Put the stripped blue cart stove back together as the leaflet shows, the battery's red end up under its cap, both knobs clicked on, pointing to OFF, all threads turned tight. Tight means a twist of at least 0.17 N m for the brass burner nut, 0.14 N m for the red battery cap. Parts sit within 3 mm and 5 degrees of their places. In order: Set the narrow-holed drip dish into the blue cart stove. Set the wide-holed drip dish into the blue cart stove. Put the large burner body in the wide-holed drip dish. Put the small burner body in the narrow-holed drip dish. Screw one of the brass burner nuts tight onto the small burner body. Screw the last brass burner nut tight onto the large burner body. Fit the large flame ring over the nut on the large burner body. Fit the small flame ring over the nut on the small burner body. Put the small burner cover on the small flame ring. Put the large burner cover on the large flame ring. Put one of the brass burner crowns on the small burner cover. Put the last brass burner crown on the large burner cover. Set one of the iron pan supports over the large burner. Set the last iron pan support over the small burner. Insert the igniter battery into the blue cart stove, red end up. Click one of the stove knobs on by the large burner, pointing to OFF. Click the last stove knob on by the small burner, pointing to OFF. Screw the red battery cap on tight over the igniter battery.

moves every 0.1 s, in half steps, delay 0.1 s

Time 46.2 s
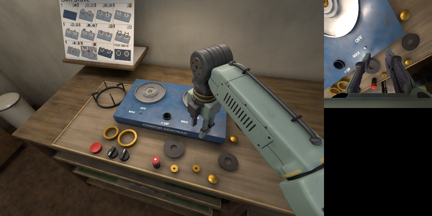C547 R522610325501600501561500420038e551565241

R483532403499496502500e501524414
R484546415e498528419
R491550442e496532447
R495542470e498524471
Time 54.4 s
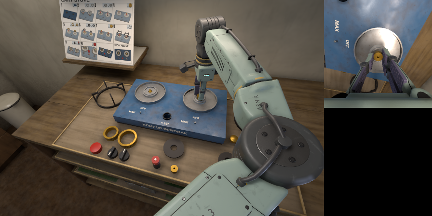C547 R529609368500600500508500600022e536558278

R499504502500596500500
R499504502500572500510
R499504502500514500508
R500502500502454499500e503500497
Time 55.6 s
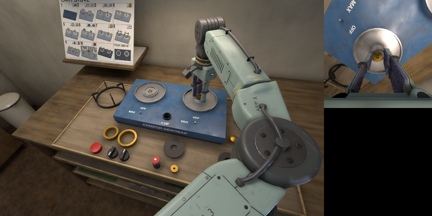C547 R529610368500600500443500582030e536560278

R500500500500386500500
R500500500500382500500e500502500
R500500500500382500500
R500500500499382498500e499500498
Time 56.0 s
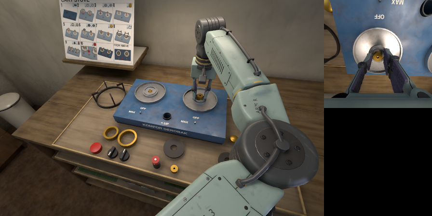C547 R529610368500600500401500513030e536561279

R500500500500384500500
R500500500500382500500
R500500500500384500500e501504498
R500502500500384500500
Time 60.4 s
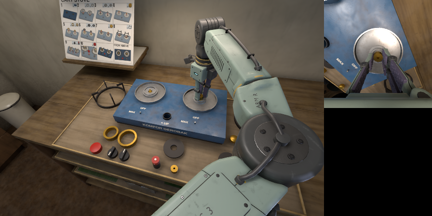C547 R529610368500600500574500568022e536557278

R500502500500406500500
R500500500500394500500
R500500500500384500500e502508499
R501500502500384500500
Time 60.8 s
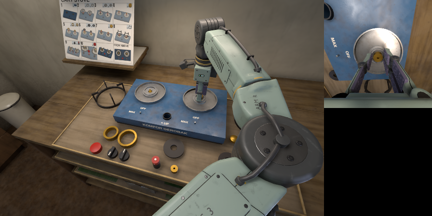C547 R529610368500600500522500597030e536559278

R500500500500384500500e500504500
R500502500500384500500
R500500500500382500500e501506498
R500500500500384500500
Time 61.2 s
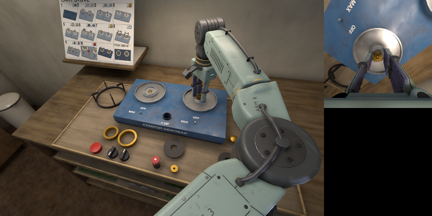C547 R529610368500600500443500582030e536560278

R500498500500382500500e500502500
R500500500500384500500
R500500500500384500500e500502500
R500500500500384500500
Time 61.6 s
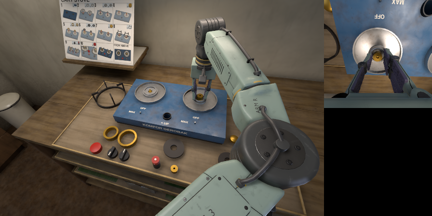C547 R529610368500600500401500513030e536561278

R500500500500382500500e500502500
R500500500500382500500
R500500500499386498500
R500500500500384500500e500502500
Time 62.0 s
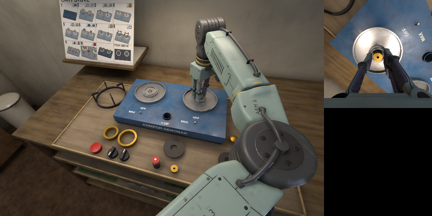C547 R529610368500600500424500435030e536562279

R500502500500382500500
R500500500500384500500
R500500500500384500500e500502500
R500500500500382500500
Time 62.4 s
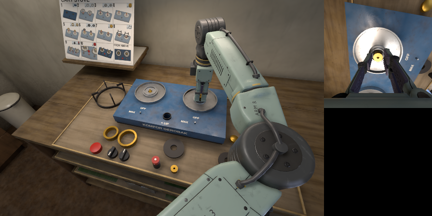C547 R529610368500600500497500400030e536564279

R500500500500384500500e501500496
R498500501500386500500
R501500502500398500500
R500500500500422500483e500500500
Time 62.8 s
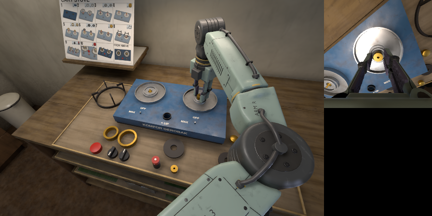C547 R529610368500600500572500431030e536564279

R500500500500480500500
R500500500500544500500
R500500500500590500500e501500496
R500500500500606500500
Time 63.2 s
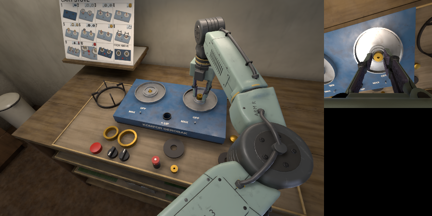C547 R529610368500600500583500444030e536564279

R500500500500616500500e501496496
R498500501500618500500
R498500501500618500500e499492498
R498500501500618500500
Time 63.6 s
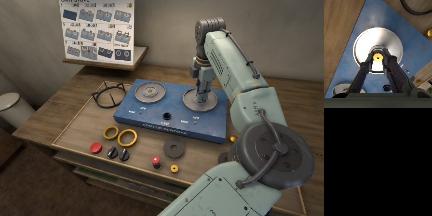C547 R529610368500600500518500402023e536563279

R498500501500618500500e499494498
R498500501500618500500
R498500501500618500500e499494498
R498500501502616499500
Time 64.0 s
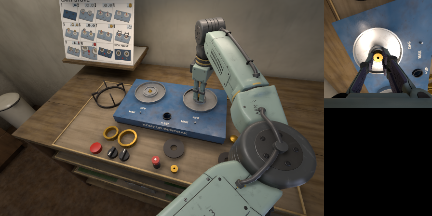C547 R529610368500600500439500421022e536562279

R498500501502618499500e501494498
R499500502500616500500
R499500502500616500500e498494501
R499500502502620499500
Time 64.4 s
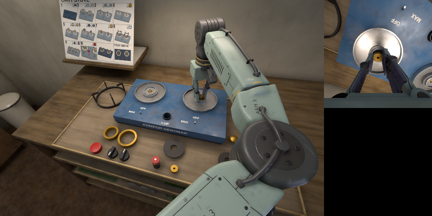C547 R529610368500600500400500491022e536562279

R499500502502618499500e501492496
R499500502502616499500
R499500502502618499500e499490498
R501500502502616499500
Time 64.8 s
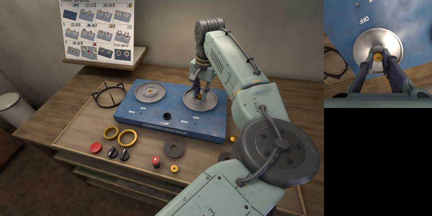C547 R529610368500600500427501569022e536560279

R501500502500618500500e498488499
R501500502501616502500
R501500502502616499500
R500500500502616499500e501494498
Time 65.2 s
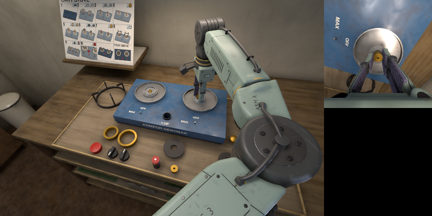C547 R529610368500600499502501600022e536559278

R500500500502604499500
R500500500500580500510
R500500500500518500508e499494498
R500500500500456500500
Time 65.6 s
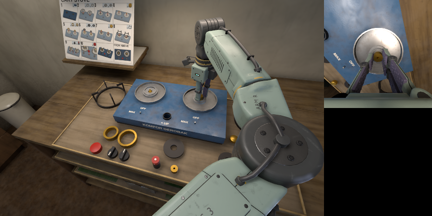C547 R529610368500600500567500574023e536558278

R500500500500412500500
R500502500500392500500e502508499
R500500500500382500500
R500500500500384500500e500502500
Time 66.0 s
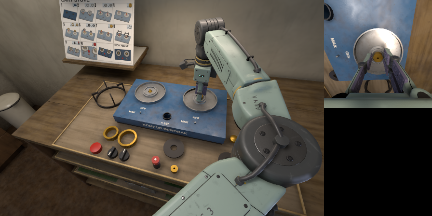C547 R529610368500600500523500597030e536559278

R500500500500382500500
R500500500500382500500
R500500500500384500500e501504498
R500500500500384500500
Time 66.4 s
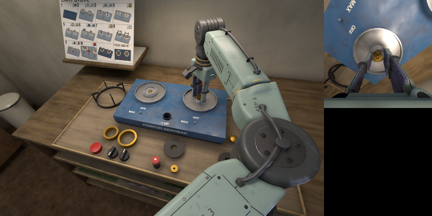C547 R529610368500600500443500582030e536560278

R502500499500384500500
R500500500500382500500e501506502
R500500500500382500500
R500500500500382500500e500502500
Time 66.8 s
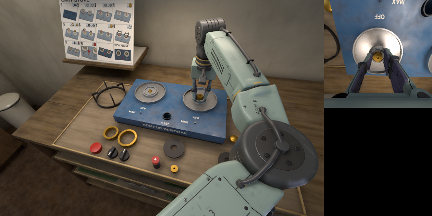C547 R529610368500600500401500513030e536562278

R500502500500384500500
R501500502500384500500e499502498
R500500500500384500500
R500500500499384498500
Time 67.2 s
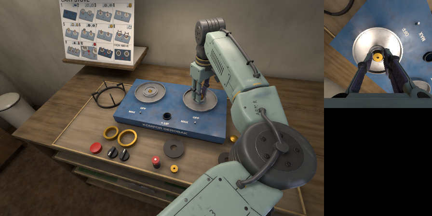C547 R529610368500600500424500435030e536562279

R500500500500384500500e500502500
R498500501500382500500
R500500500500382500500e500500500
R500500500500384500500
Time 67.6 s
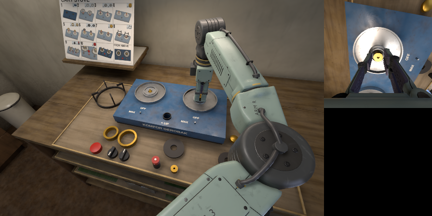C547 R529610368500600500497500400030e536563279

R500500500500382500500e500502500
R500500500500386500500
R500500500500396500500e500500500
R500500500500416500500
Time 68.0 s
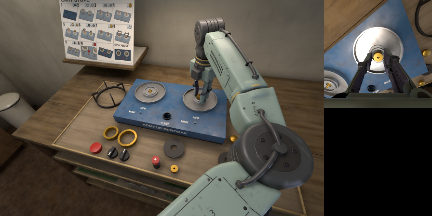C547 R529610368500600500572500430030e536564279

R500500500500452500500
R500500500500482500500
hold
hold
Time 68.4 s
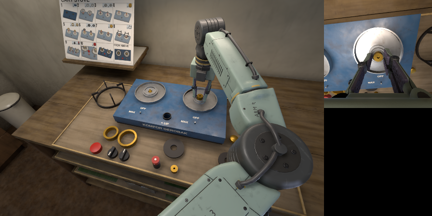C547 R529610368500600500593500464030e536564279

R500500500500532500483
R500500500500566500500e501496496
R500502500500594500500
R500500500500606500500e499494498
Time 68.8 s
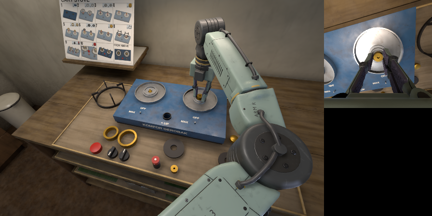C547 R529610368500600500583500444023e536564279

R500500500500616500500
R500500500500616500500e500498500
R500500500500616500500
R500500500500618500500e499492498
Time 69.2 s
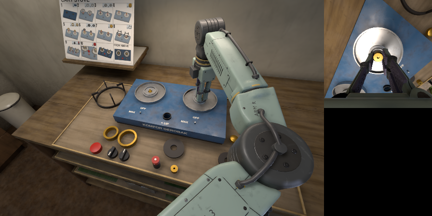C547 R529610368500600500518500402022e536564279

R498500501500616500500
R498500501500618500500
R498500501500616500500e501498496
R498500501500618500500
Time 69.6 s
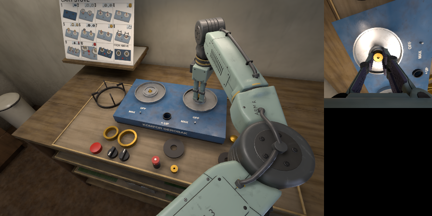C547 R529610368500600500439500420022e536563279

R498500501500616500500e499492498
R498500501502616499500
R498500501502618499500e501494498
R498500501500618500500
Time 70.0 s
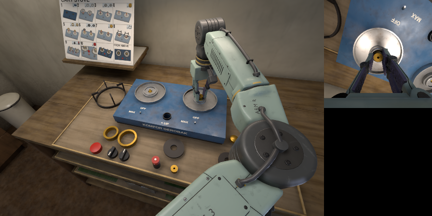C547 R529610368500600500400500491022e536562279

R498500501500616500500e499488496
R498500501500618500500
R498500501500618500500
R499500502500616500500e498494501
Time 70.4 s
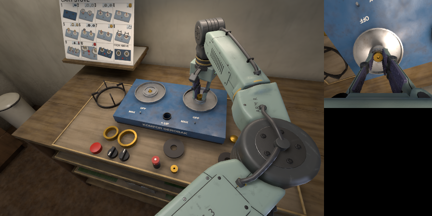C547 R529610368500600500427500569022e536560278

R499500502502616499500
R499500502502618499500e499490498
R499500502500618500500
R501500502500616500500e499492496
